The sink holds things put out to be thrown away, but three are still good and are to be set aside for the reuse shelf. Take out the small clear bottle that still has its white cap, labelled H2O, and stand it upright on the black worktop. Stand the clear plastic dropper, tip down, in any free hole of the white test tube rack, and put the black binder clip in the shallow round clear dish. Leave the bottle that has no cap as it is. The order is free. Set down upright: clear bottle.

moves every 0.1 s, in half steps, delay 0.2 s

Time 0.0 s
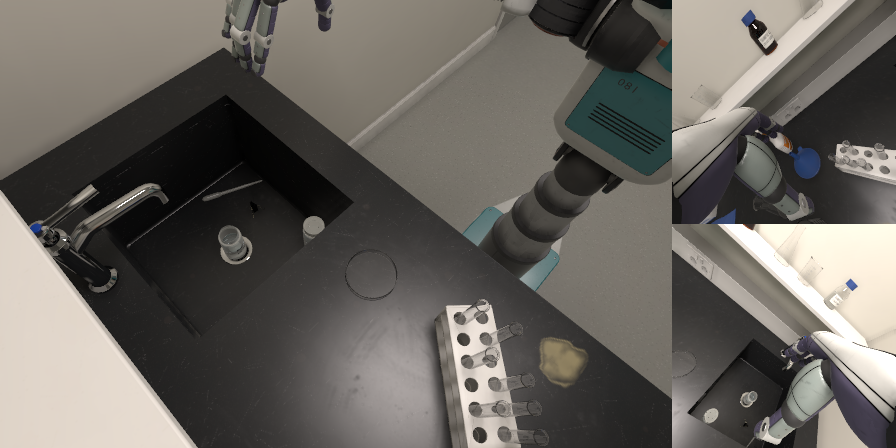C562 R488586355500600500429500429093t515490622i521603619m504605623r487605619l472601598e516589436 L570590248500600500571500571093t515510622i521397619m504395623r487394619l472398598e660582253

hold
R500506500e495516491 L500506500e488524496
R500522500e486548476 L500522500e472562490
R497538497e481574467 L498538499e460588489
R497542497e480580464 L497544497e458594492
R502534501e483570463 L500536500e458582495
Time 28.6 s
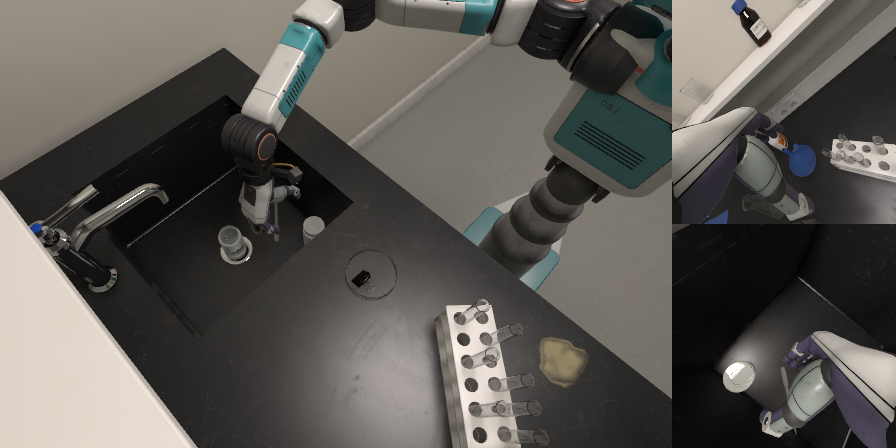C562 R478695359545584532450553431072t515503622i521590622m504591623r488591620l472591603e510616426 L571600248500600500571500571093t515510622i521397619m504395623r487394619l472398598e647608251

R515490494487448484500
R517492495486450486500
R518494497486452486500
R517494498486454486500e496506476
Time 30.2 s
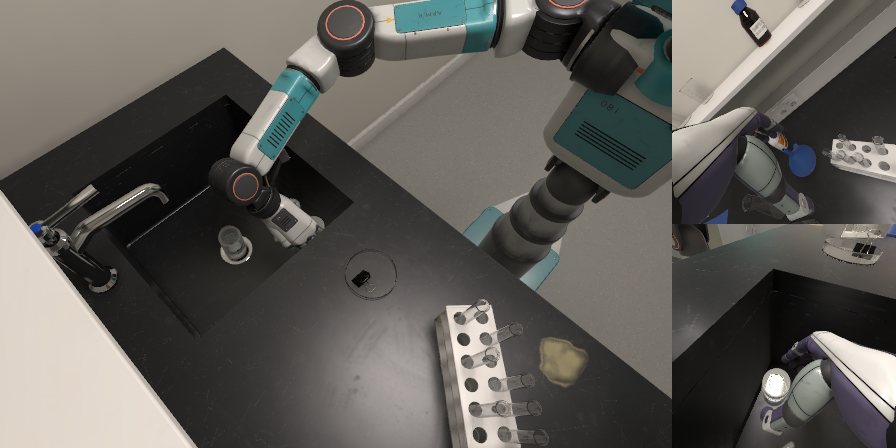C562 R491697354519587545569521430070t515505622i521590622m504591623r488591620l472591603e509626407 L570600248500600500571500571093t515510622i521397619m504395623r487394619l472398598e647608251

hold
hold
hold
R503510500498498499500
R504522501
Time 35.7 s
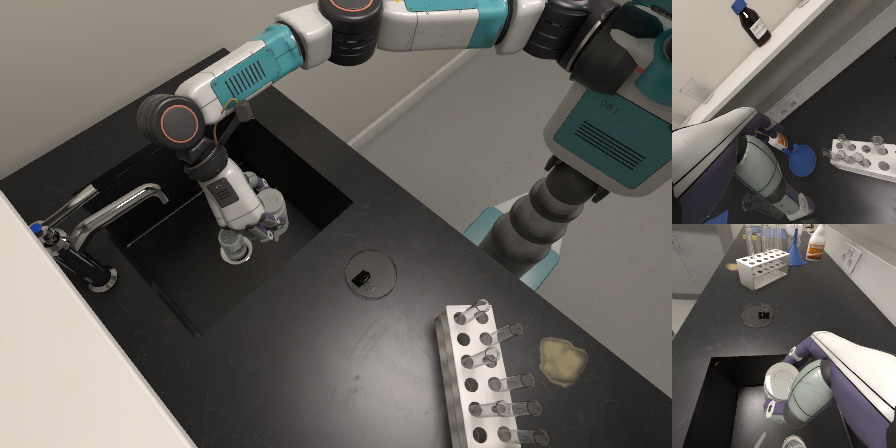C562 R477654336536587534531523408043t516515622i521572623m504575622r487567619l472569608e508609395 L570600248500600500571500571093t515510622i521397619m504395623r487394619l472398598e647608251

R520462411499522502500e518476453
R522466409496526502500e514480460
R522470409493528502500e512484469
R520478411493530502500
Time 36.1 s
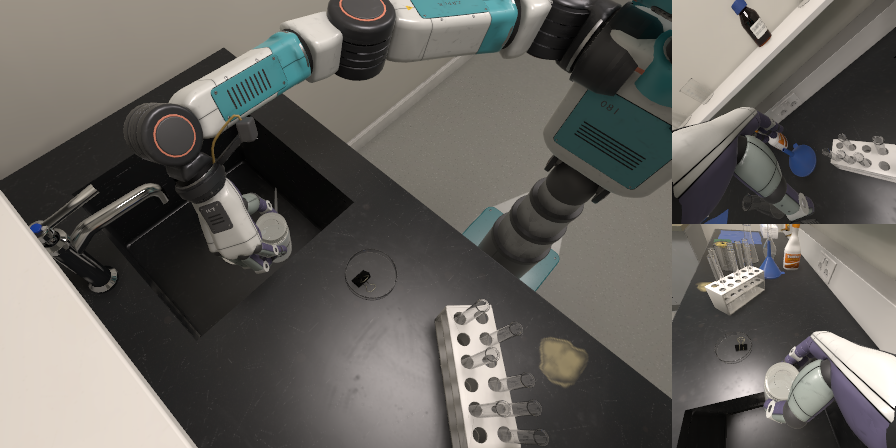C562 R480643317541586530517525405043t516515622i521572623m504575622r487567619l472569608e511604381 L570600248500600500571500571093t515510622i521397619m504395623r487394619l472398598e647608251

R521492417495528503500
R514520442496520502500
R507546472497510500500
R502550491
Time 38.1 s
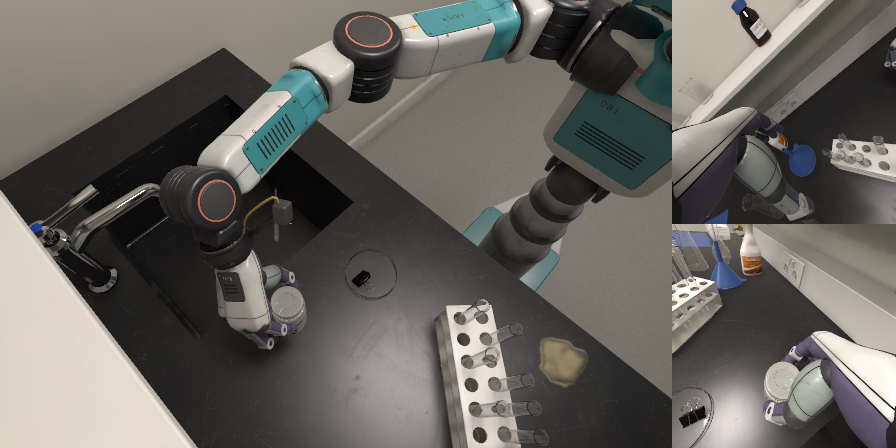C562 R486651293545588514492520402048t516513622i521574624m504577623r487569620l472570608e513608375 L570600248500600500571500571093t515510622i521397619m504395623r487394619l472398598e647608251

Rt499492500i500513499m500511500r500515500l500515497
Rt499494500i500509499m500509500r500515500l500512497
Rt500497500i500505500m500504500l500508498
Rt500501500l500505498
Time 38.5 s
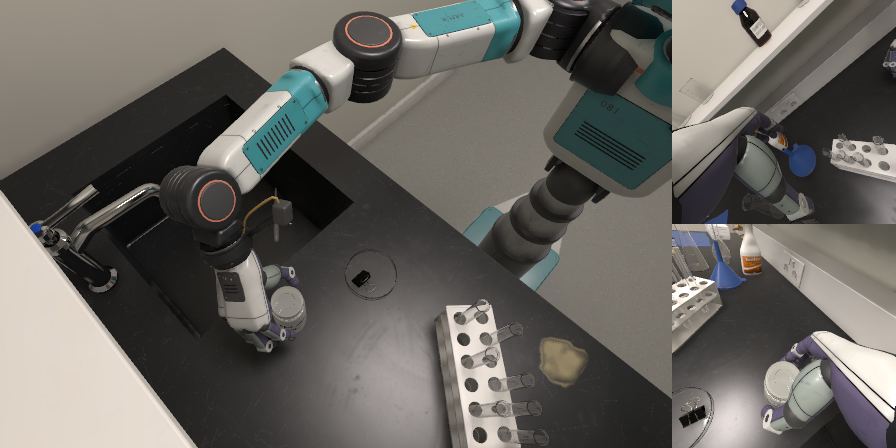C562 R486651293545588514492520402065t515506622i521586623m504587623r487581620l473582606e513608375 L570600248500600500571500571093t515510622i521397619m504395623r487394619l472398598e647608251

Rt500501500
R500496500
R500478500
R500456500
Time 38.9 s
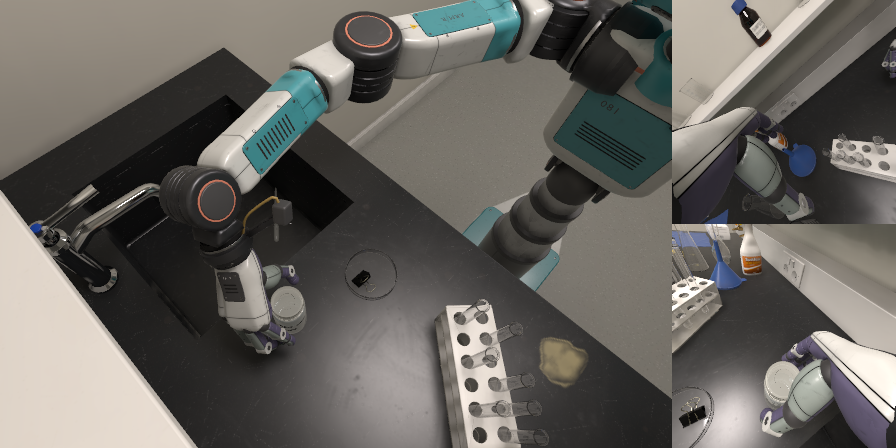C562 R486651293545588514492520402072t515504622i521591622m504591623r487591620l473591604e513608375 L570600248500600500571500571093t515510622i521397619m504395623r487394619l472398598e647608251

R502440501e505464494
R503436500
R501442498
R500456500
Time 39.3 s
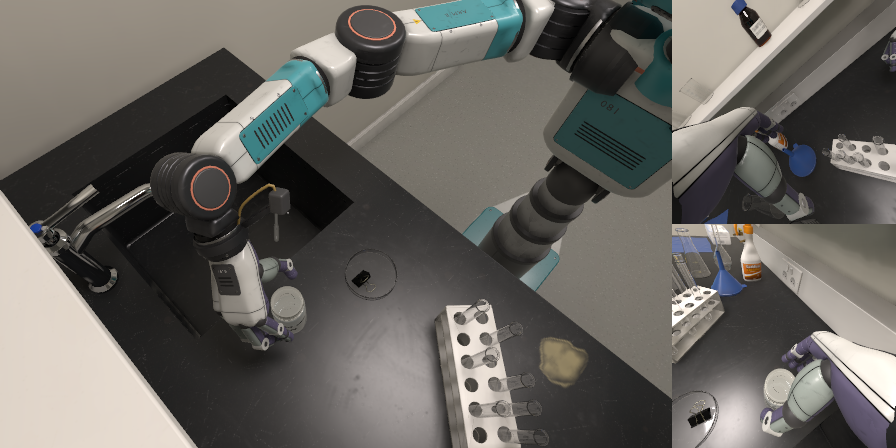C562 R486643293545588514492520402072t515504622i521591622m504591623r487591620l472591603e514604374 L570600248500600500571500571093t515510622i521397619m504395623r487394619l472398598e647608251

R499476502
hold
hold
hold
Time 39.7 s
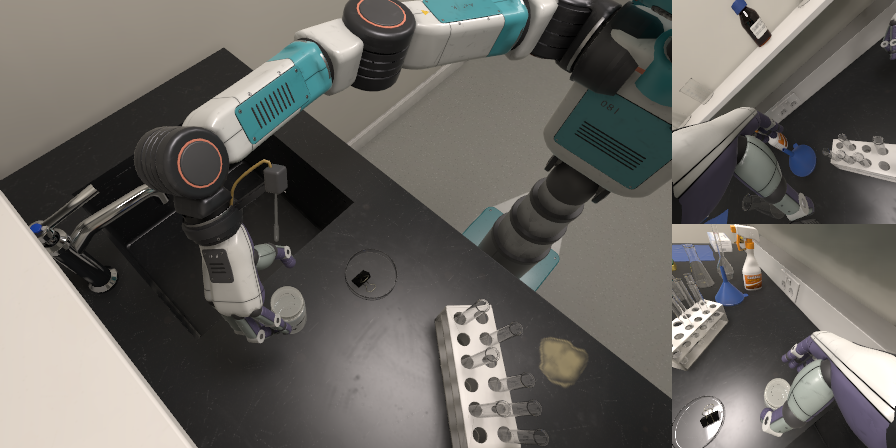C562 R485634293545588514491520402072t515504622i521591622m504591623r487591620l472591603e516599371 L570600248500600500571500571093t515510622i521397619m504395623r487394619l472398598e647608251

Ri500501500
R502498501t500497500i499504499m500489499r500494500l500499500
Rt500492501i497508498m500469490r501472495l501485503
Rt500488500i495510497m501456477r502454481l504462497
Rt500489500i496509497m502461472r503451465l508449480
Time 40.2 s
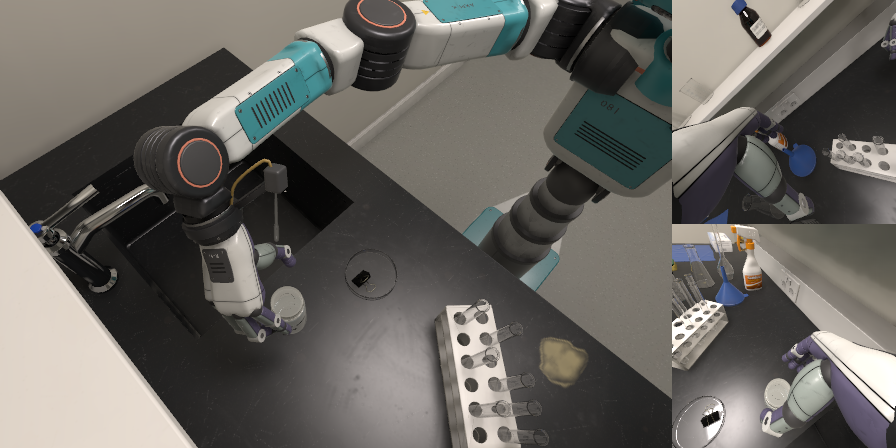C562 R486634293545588514492520402071t515502622i520593622m504585622r487588620l473590604e516599371 L570600248500600500571500571093t515510622i521397619m504395623r487394619l472398598e647608251

Rm502475475r501468469l508458467
Rm501489485r502485477l506479473
Rm501495492l502495486
Rr501499495l502498495
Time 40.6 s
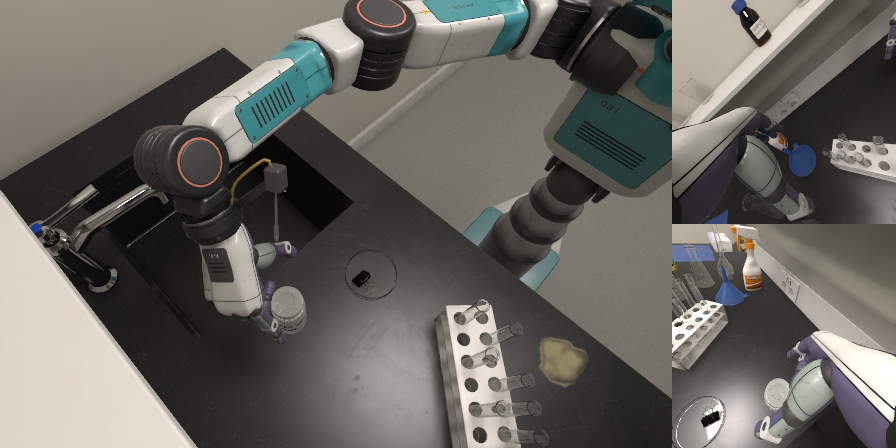C562 R486634293545588514492520402065t515491622i516603619m506539593r490534586l479536583e515599372 L570600248500600500571500571093t515510622i521397619m504395623r487394619l472398598e647608251

R500500513499492502500t500504500i499497501r500499496l502499495
R501502534496480505500t500507500i499494502m500500499
R502504558494468508500t500510500i499491503
R503504577492456509500t500511500i500490503
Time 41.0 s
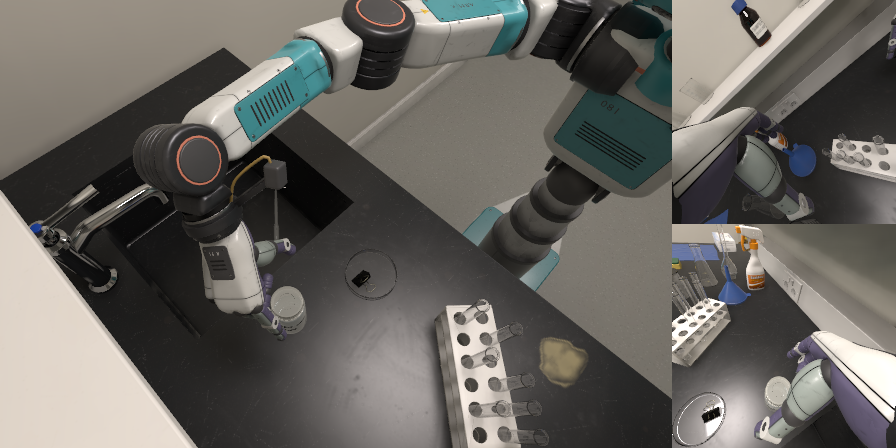C562 R485634295543589516496519402062t515492622i515602619m507536588r491532579l481533572e515599372 L570600248500600500571500571093t515510622i521397619m504395623r487394619l472398598e647608251

R503510585492450509500t500510497i500490498
R504520588494448511500t500511490i500489491e484506561
R500534590497448513500t500510487i500489486
R497546587499448514500t501509488i502490486
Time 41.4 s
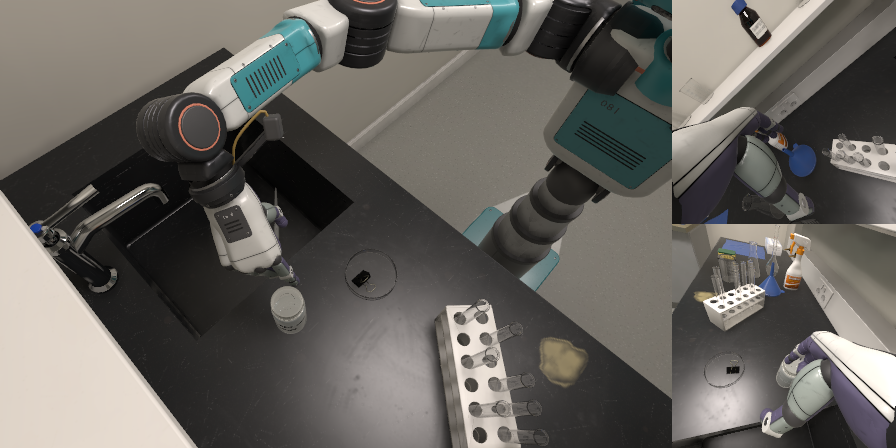C562 R486636312530593523527515405043t515505621i515589621m506536587r491531578l482533570e511601385 L570600248500600500571500571093t515510622i521397619m504395623r487394619l472398598e647608251

R495556586500448516500t501509492i502490492
R494562587500450516500t502509494i502490496
R492566583502450514500t501510496i501491499
R490572576500450513500t501504498e498518544
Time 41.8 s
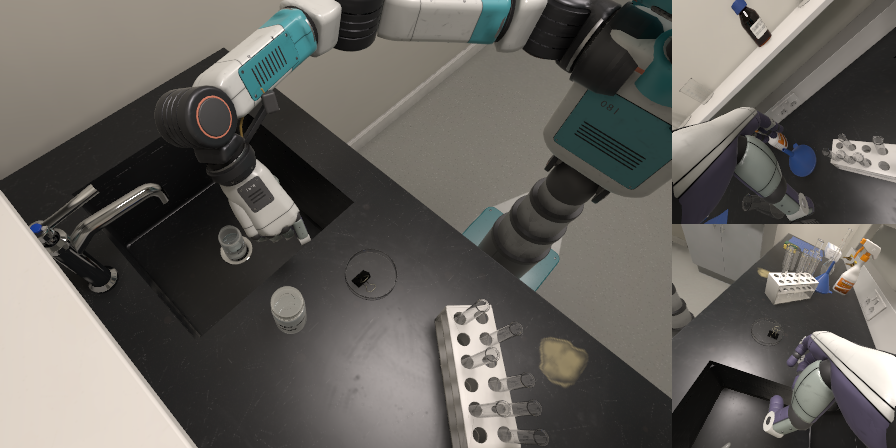C562 R484648332508595529560519422024t516517607i517576606m506536587r491531578l482533570e508604398 L570600248500600500571500571093t515510622i521397619m504395623r487394619l472398598e647608251

R485580563500452510500t500504499
R480590548501454506500t500501500
R477598535500456503500t500502499i501496498m500500499r500500499
R475600528500458503500t500499500i500499500m499500500r500499500
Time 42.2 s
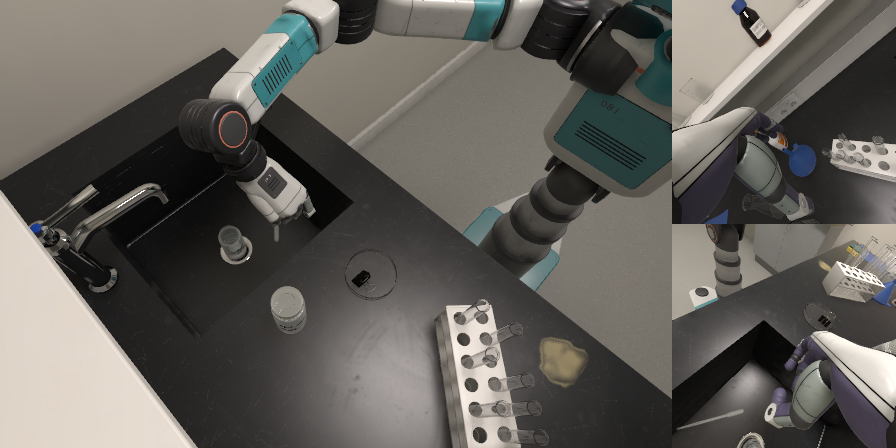C562 R480665347489595528583525449013t517524604i517569605m506536587r491531578l482533570e508609409 L571600248500600500571500571093t515510622i521397619m504395623r487394619l472398598e647608251

R475598528500458503500t500501500r500499500e501534480
R475598528499456502500t500502501i499502501r500500501e503532480
R475598528499458502500i500501500r500501500e505538478
R476598527499460504500m501500500e505542478
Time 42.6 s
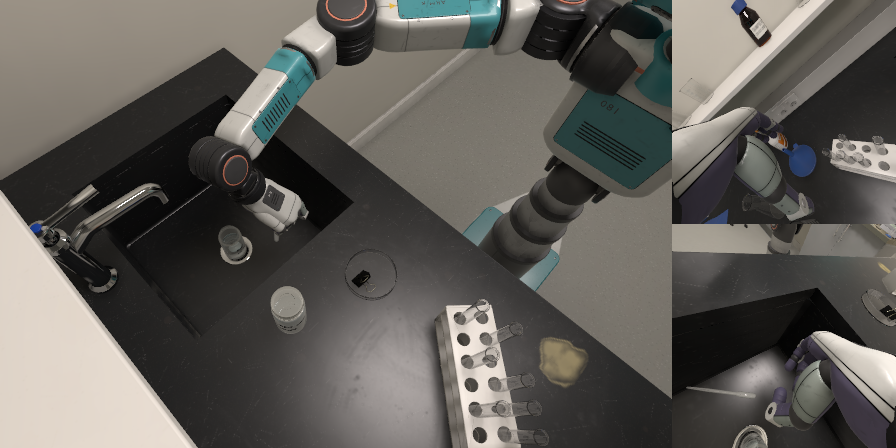C562 R474687354479595523594526479011t517525604i518567605m506536587r491531578l482533570e508618406 L570600248500600500571500571093t515510622i521397619m504395623r487394619l472398598e647608251

R481590523499468504500r500500499e505540481
R489578514499480502500e508538478
R495562506500490500500
R499546502
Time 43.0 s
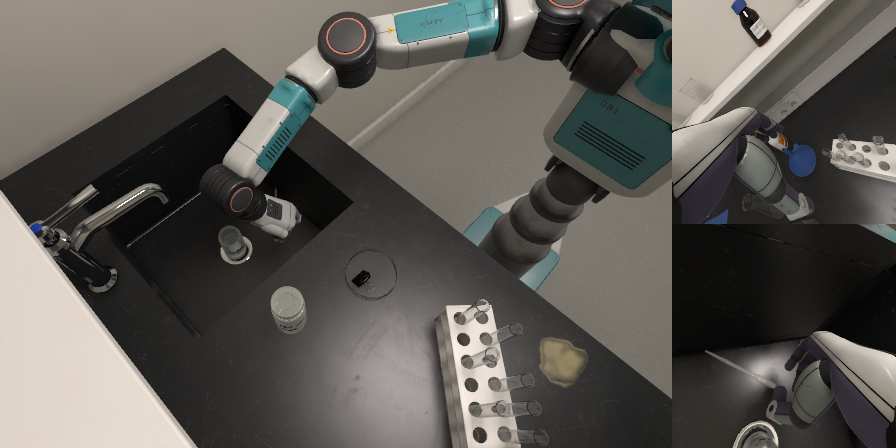C562 R469708359472595516596528504010t517527605i518568605m507536587r491532579l482533570e509627401 L570600248500600500571500571093t515510622i521397619m504395623r487394619l472398598e647608251

R500528500
R500510500
hold
hold
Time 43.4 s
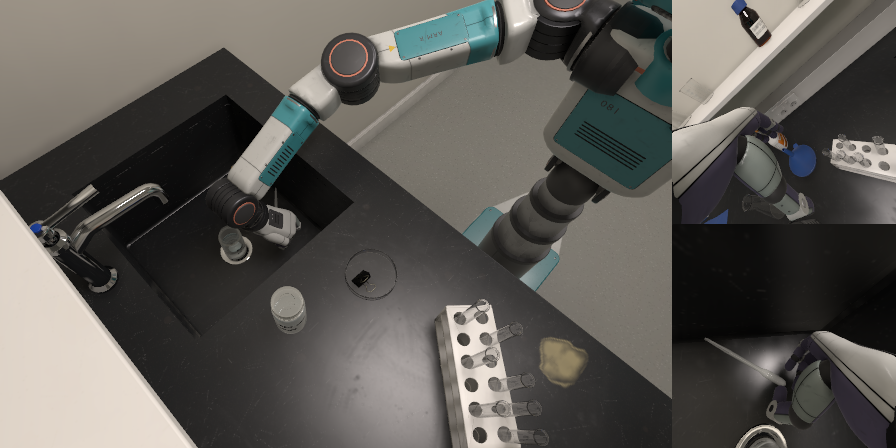C562 R469717359472595516596527507010t517527605i518568605m507536587r491532578l482533570e511633396 L570600248500600500571500571093t515510622i521397619m504395623r487394619l472398598e647608251

R502510501
R502524501
R502532501
R502530501
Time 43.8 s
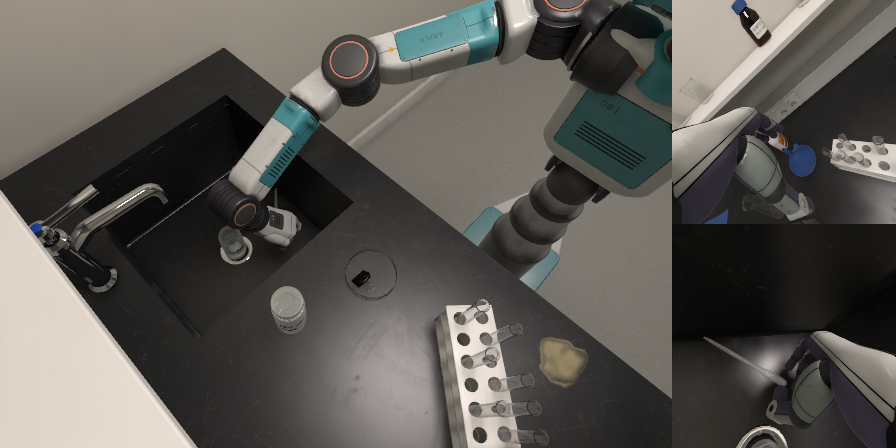C562 R469719359472595516596527507010t517527605i518568605m507536587r491532578l482533570e511634396 L570600248500600500571500571093t515510622i521397619m504395623r487394619l472398598e647608251

R503526503
R503520503
R502512501
R500504500t500500499
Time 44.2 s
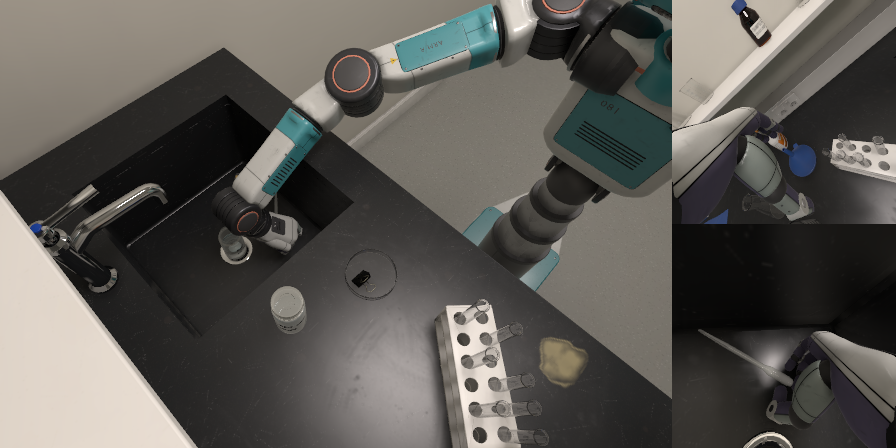C562 R469725360472595516596527506010t517527605i518568605m507536587r491532578l482533570e512638393 L570600248500600500571500571093t515510622i521397619m504395623r487394619l472398598e647608251

hold
Ri499502502
R500502500499500502500t500501500i499500501
hold
R498504499t501504499i500498500m500499497r500499497l501499498
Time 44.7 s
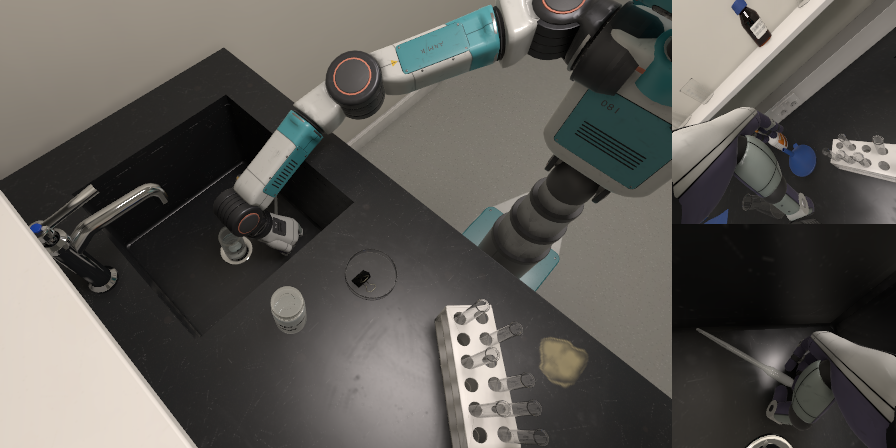C562 R470726360472595516596527507009t517527604i518567604m507536587r491532578l482533570e513639392 L571600248500600500571500571093t515510622i521397619m504395623r487394619l472398598e647608251

Rt501504499i500497500m500498496r500499496l501499496
Rt501504499m500498496r500499496
Rt500503499i500498500m500498496r500499496l501499496
Rt500499501i500500502m499502504r500501503l500501504
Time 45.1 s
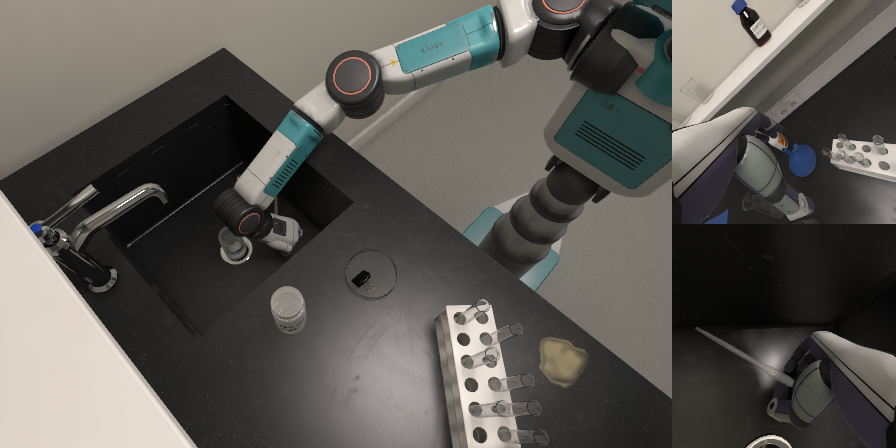C562 R470726360472595515596528506004t518530603i518564603m507535584r491531576l482532568e513639393 L571600248500600500571500571093t515510622i521397619m504395623r487394619l472398598e647608251

hold
R500502500t500501500i500498500m500502503r500501502l500501503
Rt500504499i500497499m500499496r500499496l501500497
R499502502i500497499l501499496
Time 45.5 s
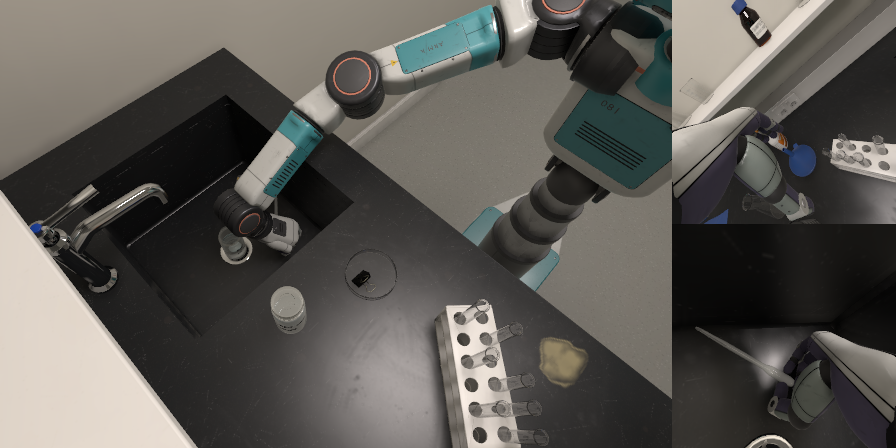C562 R469726360471595515596528506002t518531604i519562604m506536586r492531578l482532569e513639393 L571600248500600500571500571093t515510622i521397619m504395623r487394619l472398598e647608251

Rt500504499i500497499m500498496r500499496l501499496
Ri500498500m500499496r500499496l501499496
Ri500498500m500499496r500499496
Rt500503499i500497499m500499496r500499496l501500497
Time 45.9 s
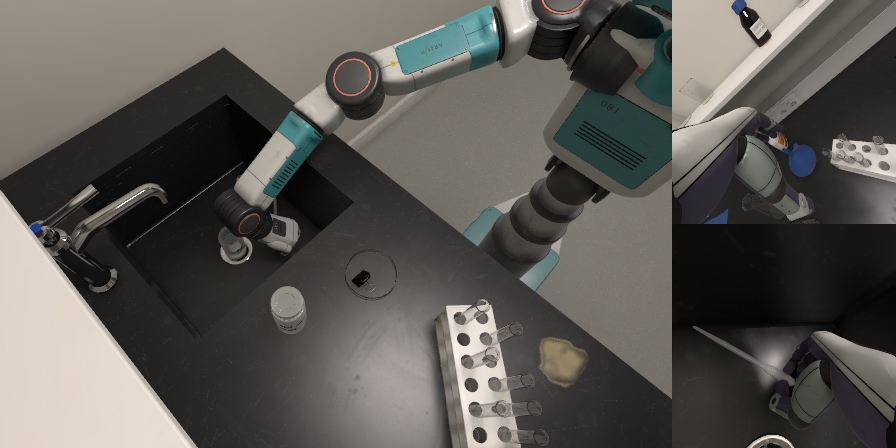C562 R469727360471595515596528506000t518535603i519559603m506534581r492530574l483531565e513639392 L570600248500600500571500571093t515510622i521397619m504395623r487394619l472398598e647608251

R500492500m500499496r500499496
R500486497m500499496r500499496l500500498
R498484496i501496499
R498482496r500500497
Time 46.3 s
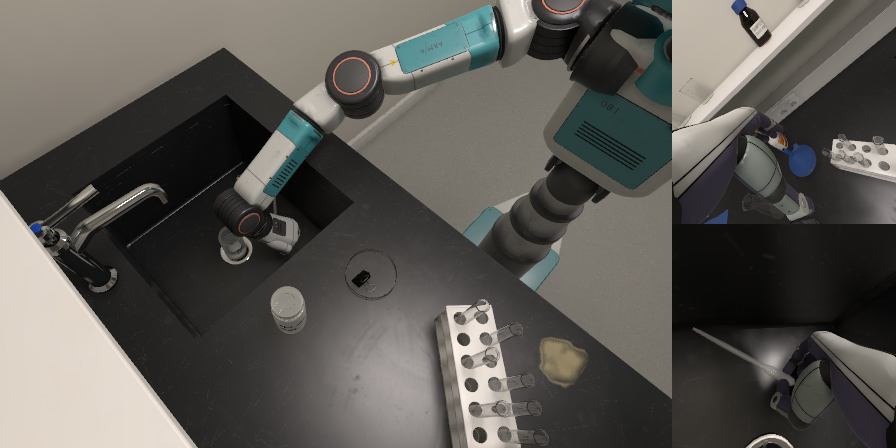C562 R469726360471595515596528506000t518536603i519559603m506533576r492529570l483531561e513639393 L570600248500600500571500571093t515510622i521397619m504395623r487394619l472398598e647608251

R498478496i501496498m500500499
R498474496t500503499m500500499r500500497
R497464495
R496458492e492472504
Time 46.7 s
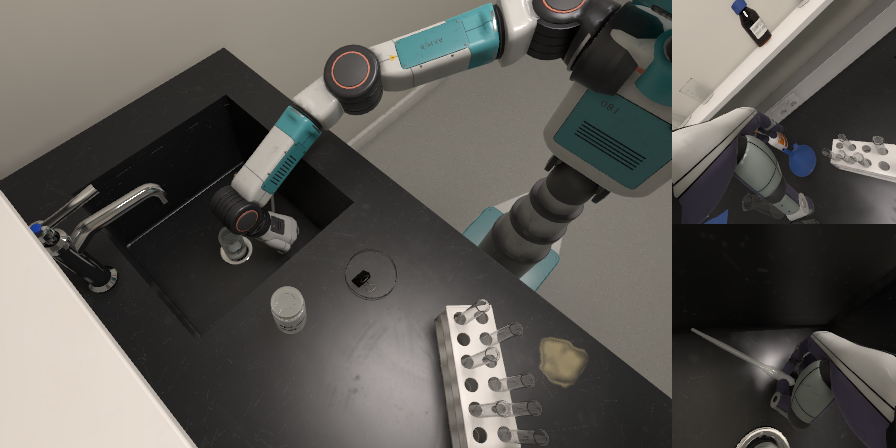C562 R469722358471595515596528506000t518536604i519559604m506533574r492529567l483531560e512637394 L570600248500600500571500571093t515510622i521397619m504395623r487394619l472398598e647608251

R496460492
R497466495
R497480497
hold
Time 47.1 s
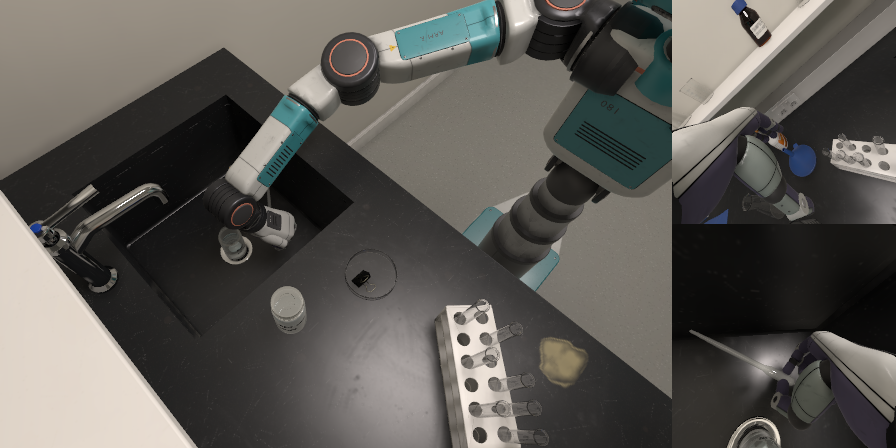C562 R468713357471595515596528506000t517536604i519559604m506533574r492529567l483531559e511632395 L570600248500600500571500571093t515510622i521397619m504395623r487394619l472398598e647608251

hold
hold
R509474495493496499500
R520446488483492499500
R527422483474490497500
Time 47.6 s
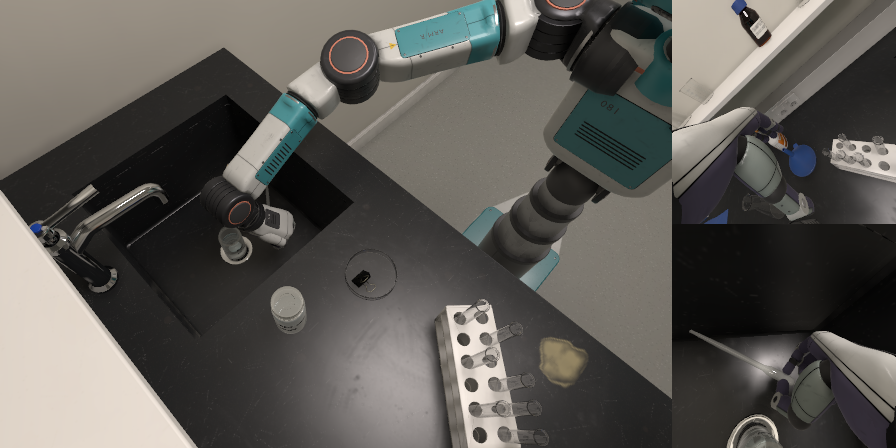C562 R468712357471595515596528506000t517536604i519559604m506533574r492529567l483531559e510631395 L570600248500600500571500571093t515510622i521397619m504395623r487394619l472398598e647608251

R529412480470488496500
R532404477467488496500e499458568
R534402476467488496500e501460560
R534404476467486496500e504468552
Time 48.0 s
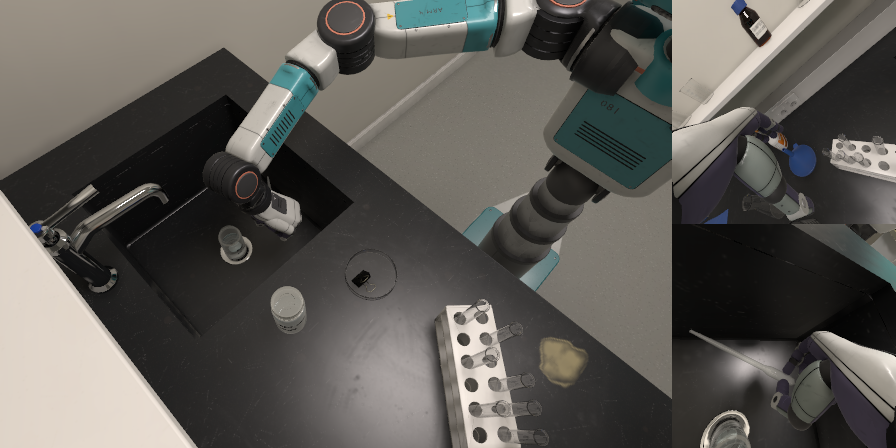C562 R473697352472596496596528509000t517536604i519559604m506533574r492529567l483531559e509623409 L570600248500600500571500571093t515510622i521397619m504395623r487394619l472398598e647608251

R532406477467486496500t501503498m500500499r500501498l501500500
R532404477467488496500
R534406476467488496500
R538408472468490495500
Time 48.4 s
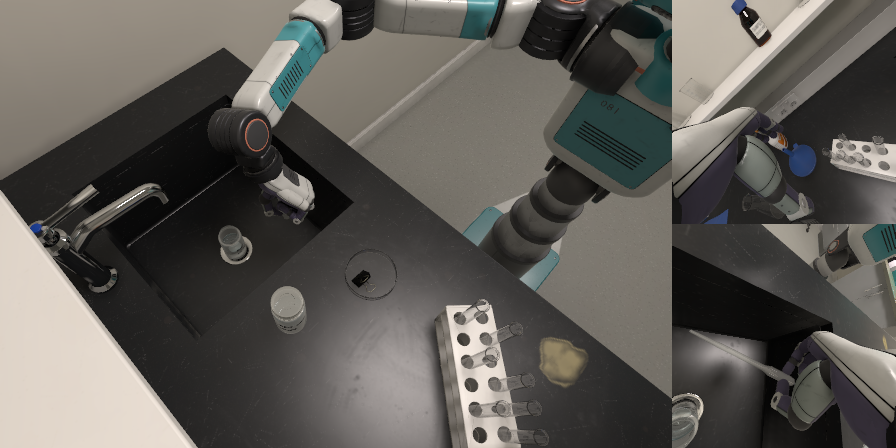C562 R480675346475592469595529511000t517536604i519559604m506533573r492529566l483531559e510616421 L570600248500600500571500571093t515510622i521397619m504395623r487394619l472398598e647608251

R544414468471494495500
R553422463473498491500e505484517
R561430459475502490500
R568436454478506490500
